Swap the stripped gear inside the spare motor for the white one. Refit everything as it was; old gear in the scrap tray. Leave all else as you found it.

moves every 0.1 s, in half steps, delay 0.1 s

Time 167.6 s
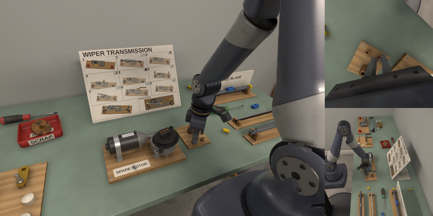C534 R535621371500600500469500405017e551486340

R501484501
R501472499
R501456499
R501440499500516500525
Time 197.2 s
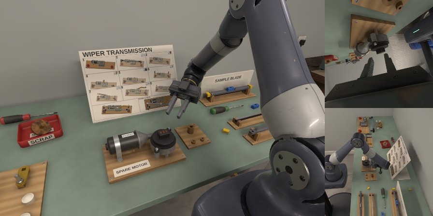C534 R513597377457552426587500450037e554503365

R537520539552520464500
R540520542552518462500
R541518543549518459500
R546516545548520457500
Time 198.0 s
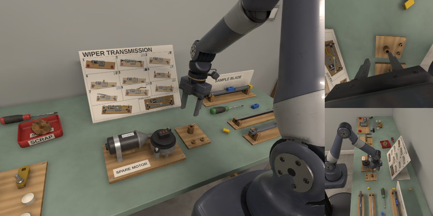C534 R531605396495600495567500426055e556486343

R557510548539520449500
R560508548536520448500
R563508551535520447500
R565508554534518446500
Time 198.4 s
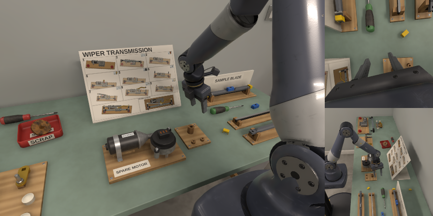C534 R544607407533592522555500417055e549489345

R563506551528518448500
R556504544524516455500
R546502534518512464500
R533500521512508475500
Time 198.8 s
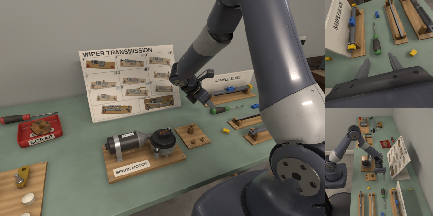C534 R556609418566567533544500410055e541499356

R517500509
R507500502502502496500
hold
hold
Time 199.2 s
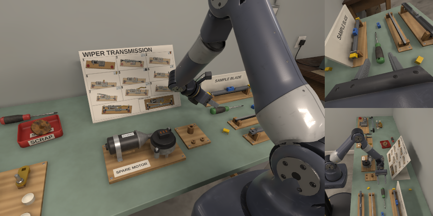C534 R560609421575558533541500409055e539504360

R514526509
R528550518500502500500
R532556519500504500500
R527546513
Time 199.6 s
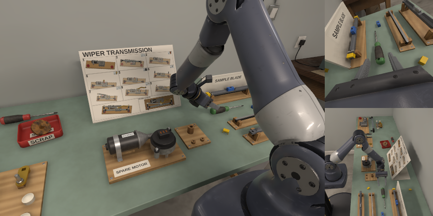C534 R563614423575557533540500408055e539508364

R521538510
R518532507
R511516503
hold
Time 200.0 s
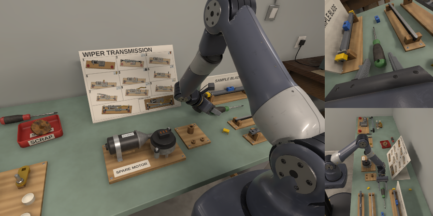C534 R568624426576557532539500408055e540515371

hold
R500498497500500500460
R501498499500500500460
R501498499500500500460
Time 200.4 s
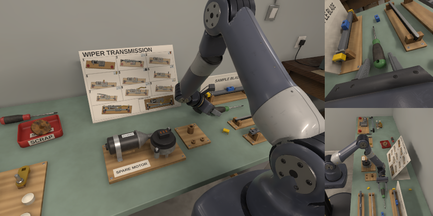C534 R568624426576557532539500408049e541515371

R501498499500500500460
R501500499500500500464
hold
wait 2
R499466499
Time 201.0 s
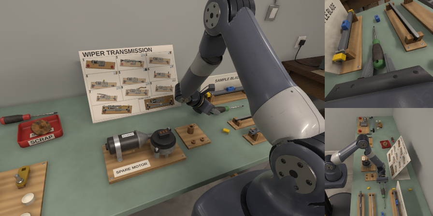C534 R568624426576557532539500408033e541515371

R493432496498502504500
R468418484493508518500
R441420473489514532500
R417420466486516544500
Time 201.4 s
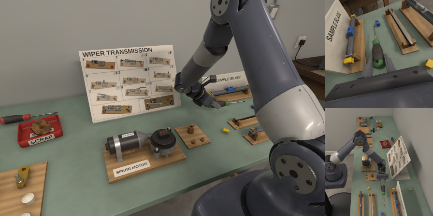C534 R565613424573563528536500407033e543506364

R403420460485518551500
R395420459485520556500
R391424458486520558500
R385430458489522561500
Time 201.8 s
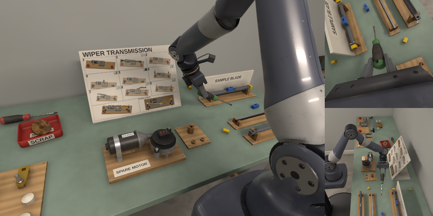C534 R545595416547587512523501403033e548492349

R379432458490522565500
R376438458491522566500
R375446459494524566500
R378460462499524565500
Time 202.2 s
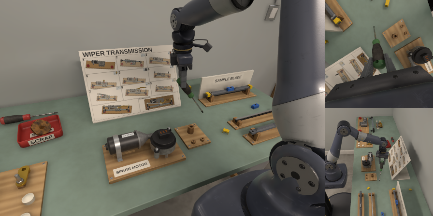C534 R519581407503600501507500400033e552485339

R386476465501522562500
R404492470503518552500
R426506477503514541500
R456526486502510526500
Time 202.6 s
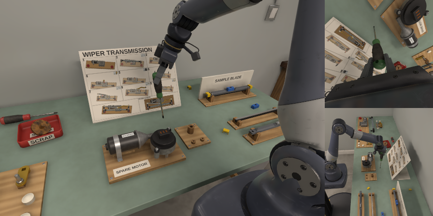C534 R494575400460591504491501400033e555481332

R485542495
R497540497
R501528499
R501512499
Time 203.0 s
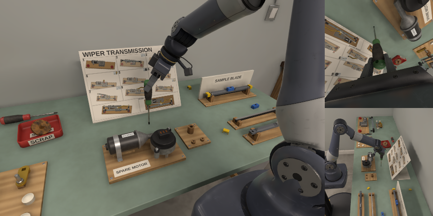C534 R488583398450586507487500401033e553483334

hold
hold
R501504499500500500509
R501504499499500499500
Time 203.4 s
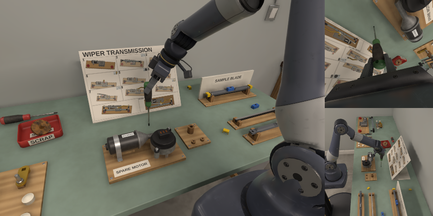C534 R488584398450586507487500401033e552483335

R503506497497500486500
R504508499495500472500
R506508497494500464509
R507508499495500463500
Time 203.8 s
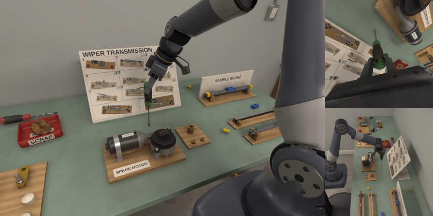C534 R488584398461592505487500401034e551484335

R507508499495500463500
R508510500495500463500
R508512500495500463500
R507516499497500465500
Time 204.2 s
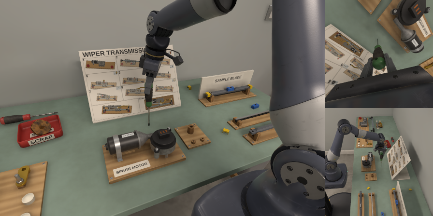C534 R489585398487599501487499401034e544486337

R506526500498500477500
R503534500
R506528500500500497500
hold
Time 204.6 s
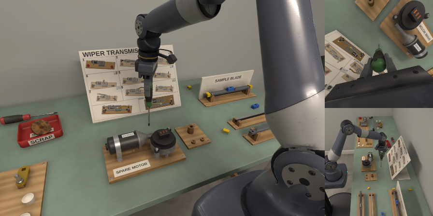C534 R489588398499600500487500401034e539490340

hold
hold
R503512500501500499490
R504506499
R506478497500494500500
